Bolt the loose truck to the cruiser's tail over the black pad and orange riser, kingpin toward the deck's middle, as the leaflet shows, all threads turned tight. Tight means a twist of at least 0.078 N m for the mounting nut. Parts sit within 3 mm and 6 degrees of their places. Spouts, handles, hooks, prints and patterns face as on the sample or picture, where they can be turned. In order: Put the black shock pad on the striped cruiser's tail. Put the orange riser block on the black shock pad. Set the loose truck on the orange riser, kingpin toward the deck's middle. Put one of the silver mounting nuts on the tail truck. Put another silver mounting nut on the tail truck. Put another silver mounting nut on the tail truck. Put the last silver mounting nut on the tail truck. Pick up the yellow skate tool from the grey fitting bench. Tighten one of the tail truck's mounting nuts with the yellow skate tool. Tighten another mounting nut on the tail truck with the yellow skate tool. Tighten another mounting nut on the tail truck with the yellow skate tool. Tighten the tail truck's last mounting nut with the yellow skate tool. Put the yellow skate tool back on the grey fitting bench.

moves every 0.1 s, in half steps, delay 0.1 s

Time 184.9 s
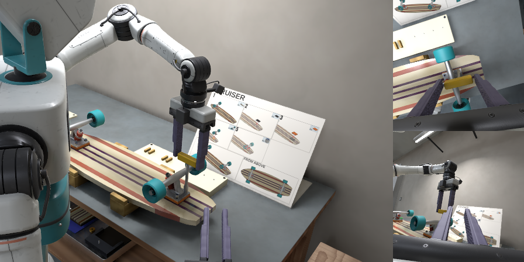C526 R522639430501463593600500499030e449661349 L506642488501600500575500434081e453560539

hold
L500500500500500500460
L500500500500500500460
L500500500500500500460
hold
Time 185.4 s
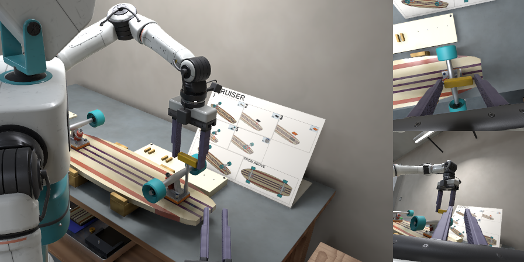C526 R522639430501463593600500499030e449661349 L506642488501600500579500438070e453560539

L500500500500500500490
L500500500500500500490
L500500500500506500490
L500500500500528500500e500500500
L500500500500556500500
L500500500500582500500
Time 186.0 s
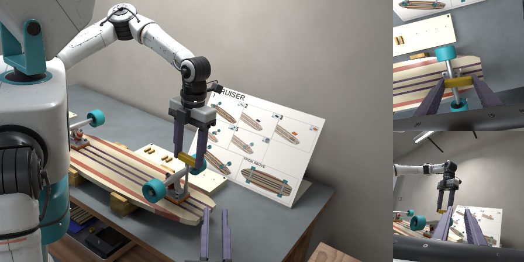C526 R522639430501463593600500499030e449661349 L506642488500600500573500431068e453560539

L500500500500598500500
L500500500500604500500
L500500500500606500500
L500500500500608500500e502516506
L500500500500608500500
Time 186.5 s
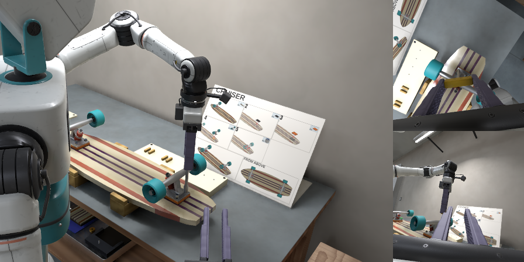C526 R522639430501463593600500499030e449661349 L506642488500600500492500400068e454565541

L500500500500606500500
L500500500500606500500
L500500500500608500500
L500500500500608500500e501510504
L500500500500608500500
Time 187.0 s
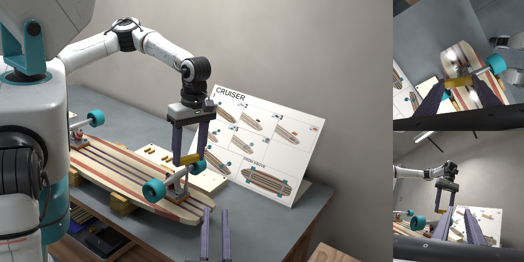C526 R522639430501463593600500499030e449661349 L506642488500600500412500453068e455570543

L500500500500606500500
L500500500500606500500
L500500500500608500500
L500500500499608499500
L500500500499608499500e500508503
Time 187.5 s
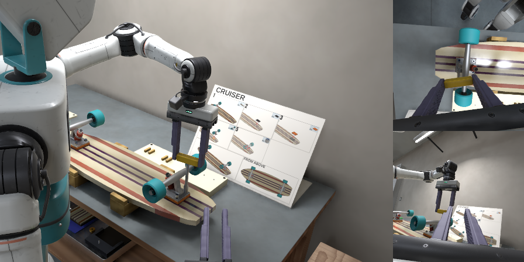C526 R522639430501463593600500499030e449661349 L506642488500600500413500550068e456574544

L501500499500608500500
L501500499500606500500
L500500500499592499500
L500500500499574499500
L500500500499544499500
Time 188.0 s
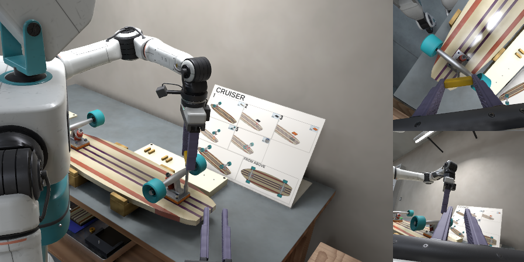C526 R522639430501463593600500499030e449661349 L506642488500600500490500599068e456577544

hold
hold
L500500500499494499500
L500498500499488499500
L501488499500490500500
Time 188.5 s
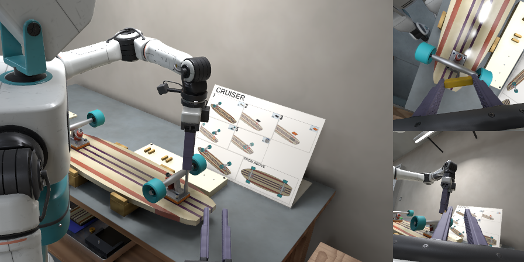C526 R522639430501463593600500499030e449661349 L506642488500600500506500600068e456578544

L500474500500494500500
L497460500500488500500
L494448502500478500500e490470501
L493432507500470500500e487460498
L490426509500466500500e484460501
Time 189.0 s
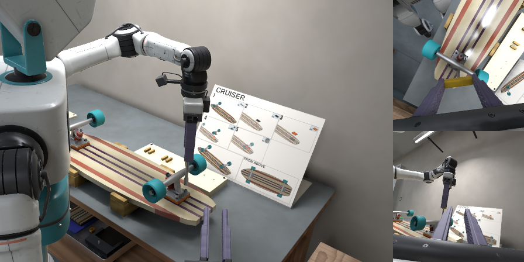C526 R522639430501463593600500499030e449661349 L505634488500600499493501600068e455573544

L484436512500466500500e483466505
L478452517500468500500e478474511
L472478522500472503500e475486520
L470504524499474501500
L475534523500470500500
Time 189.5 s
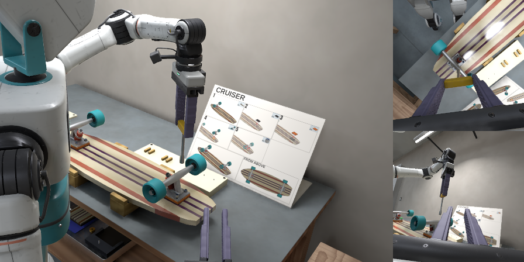C526 R522639430501463593600500499030e449661349 L500620492500600500464501593068e449565546

L479558516500466500500
L487564509501468501500
L491560505500474503500
L497544503500484500500
L500530500500490500500
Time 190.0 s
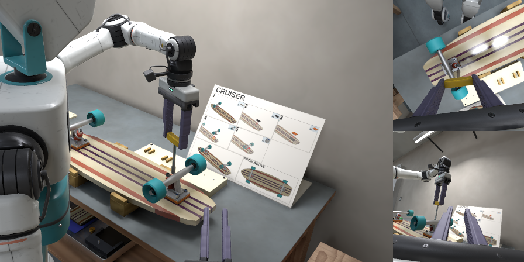C526 R522639430501463593600500499030e449661349 L495633496500600500439500579068e446571552

L500514497500472500500
L500506497500444500500
L500500500500418500500e494484500
L500498500499400499500
L500498500499392499500
